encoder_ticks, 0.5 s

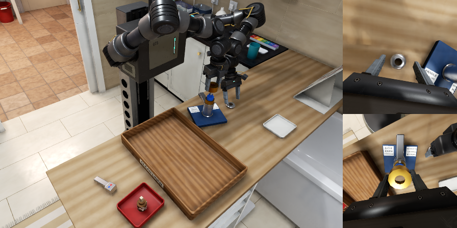R joints 134 -3 -117 96 -56 41 -156, 474 1 1046, -1 0 -100, 24 97 0, 55. L joints 115 26 -120 126 -59 -15 -6, 510 169 901, 38 -8 -92, -20 -98 0, 76. Torso joints 654. Base. Camera 999 -842 1728, -51 54 -67, 70 71 5
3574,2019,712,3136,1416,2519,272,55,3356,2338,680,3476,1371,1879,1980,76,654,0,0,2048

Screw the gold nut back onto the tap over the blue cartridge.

3568,2019,709,3138,1419,2511,274,45,3342,2337,676,3472,1374,1865,1978,76,653,0,0,2048
